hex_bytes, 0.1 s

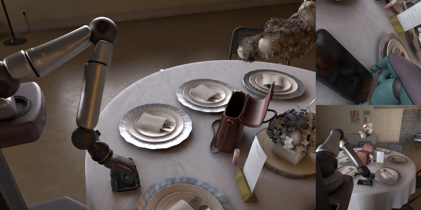R -118 773 628, 4 96 -26, 99 0 17, 47, tips 14 5 126, 15 91 127, 6 43 66, -9 40 59, -21 39 54. Camera 788, 0 57 82, 100 1 0

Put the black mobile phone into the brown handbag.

7F87F97E7800800800ABC8008008008008008008008007F3800800800800800800
